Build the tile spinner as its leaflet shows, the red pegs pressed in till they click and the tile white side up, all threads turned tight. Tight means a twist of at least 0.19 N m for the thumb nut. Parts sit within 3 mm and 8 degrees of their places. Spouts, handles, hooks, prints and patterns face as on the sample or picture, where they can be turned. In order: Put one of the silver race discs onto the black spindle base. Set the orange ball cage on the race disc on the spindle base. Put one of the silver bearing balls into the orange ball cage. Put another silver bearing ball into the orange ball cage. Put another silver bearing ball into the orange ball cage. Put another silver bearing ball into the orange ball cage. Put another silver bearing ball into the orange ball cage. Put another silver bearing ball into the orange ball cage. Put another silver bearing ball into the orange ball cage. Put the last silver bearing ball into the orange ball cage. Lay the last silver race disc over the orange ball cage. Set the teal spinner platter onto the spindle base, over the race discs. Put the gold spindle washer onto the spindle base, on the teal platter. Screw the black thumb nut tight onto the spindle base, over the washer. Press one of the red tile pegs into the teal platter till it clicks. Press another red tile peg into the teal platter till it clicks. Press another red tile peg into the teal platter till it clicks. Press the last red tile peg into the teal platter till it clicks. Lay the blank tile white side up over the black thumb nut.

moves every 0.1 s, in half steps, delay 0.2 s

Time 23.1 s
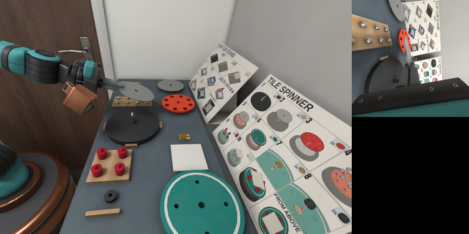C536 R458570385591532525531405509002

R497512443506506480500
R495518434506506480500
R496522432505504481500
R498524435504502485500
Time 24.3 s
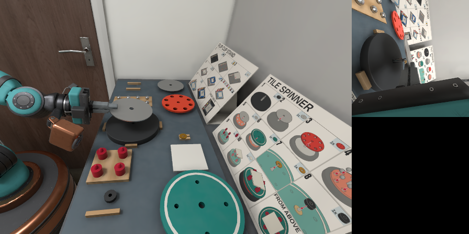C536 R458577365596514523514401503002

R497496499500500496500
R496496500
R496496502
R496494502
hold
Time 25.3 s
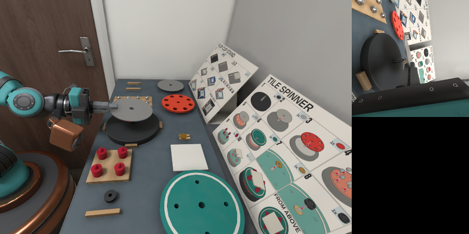C536 R458578365596513523513401504002

R500520500
R500516500
R500512500
R498506501
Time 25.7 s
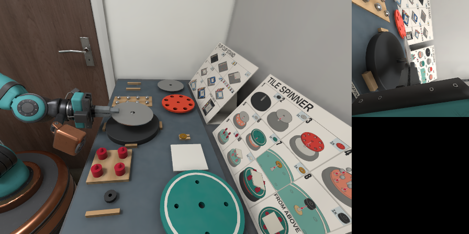C536 R458583365596513523513401504002

R496504500
R493500499
R495502498502498499500
R496502500
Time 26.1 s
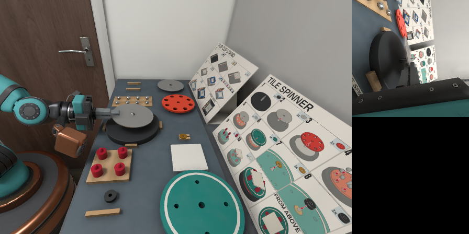C536 R458584365597513522512401503002

R498502501
R498502501
hold
hold
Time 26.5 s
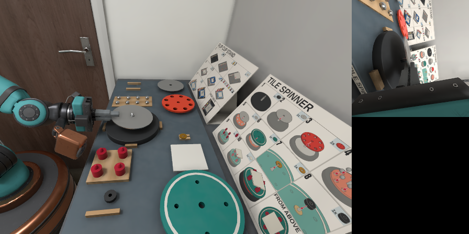C536 R458586365596513523513401503002

hold
R500500500
R498508501
R498518501
R498522501
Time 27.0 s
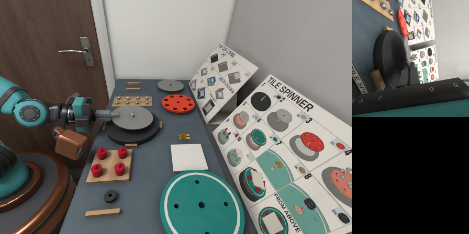C536 R458586365596513523513401503002

R498518501
R498512501
hold
hold
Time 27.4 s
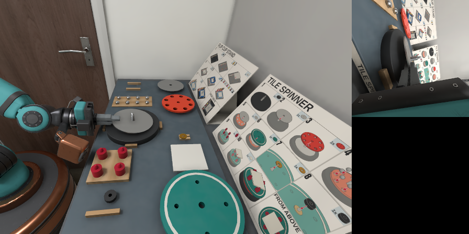C536 R458590365596513523513401503002

hold
R500498500501500502510
R500498500501500502507
hold
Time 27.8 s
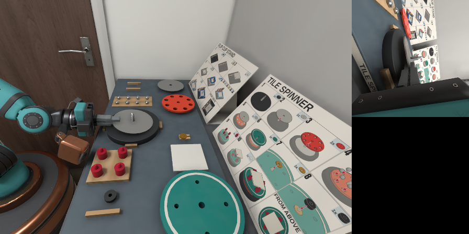C536 R458591365596513523512401503011

R498498501500500500500
hold
R497496499
hold
R492496497
R488496497
R479496496
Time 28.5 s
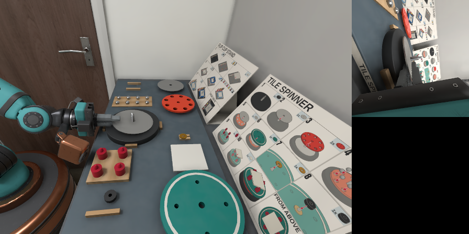C536 R458591365596513523513401503009

R472496495
R466496493
R466492493498500501500
R469478494498500505500
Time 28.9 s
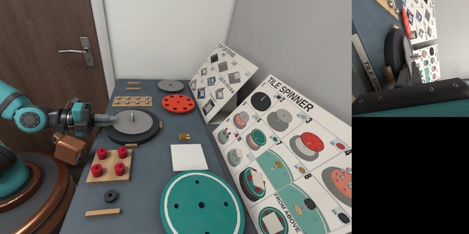C536 R455591364596513523513401503009

R472460495498500510500
R480446498497500519500
R490442502495498524500
R503450507492498527500
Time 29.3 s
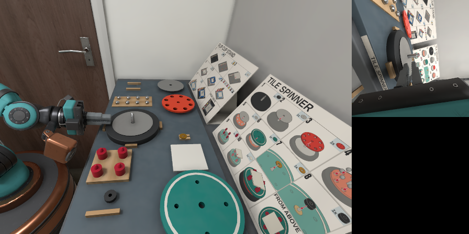C536 R450586363596517523517401504009

R511462510492498527500
R517476514492498527500
R521484517492498527500
R523488518492498527500
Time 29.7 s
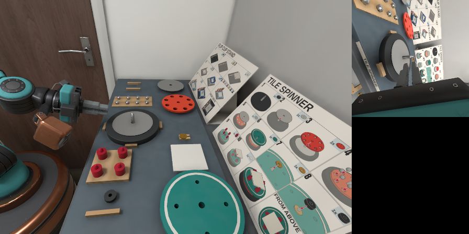C536 R450579365591533523532406508009

R524488520490498528500
R526486524491496530500
R534486529487494536500
R544488535483490542500
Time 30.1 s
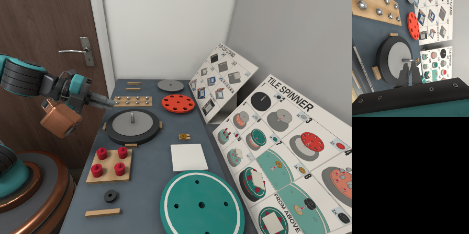C536 R455576369584549522548413513009

R555492541475480537500
R563498549466468528500
R570506557460452513500
R577514560457440501500
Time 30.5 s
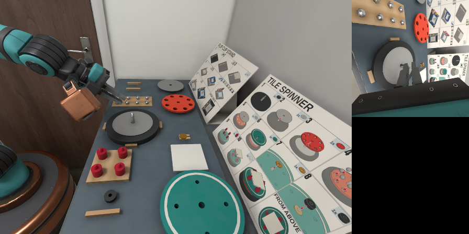C536 R463575375569570521564428527009

R577520562457432492500
R577522560458428488500
R576522563458428488500
R577520562458430488500
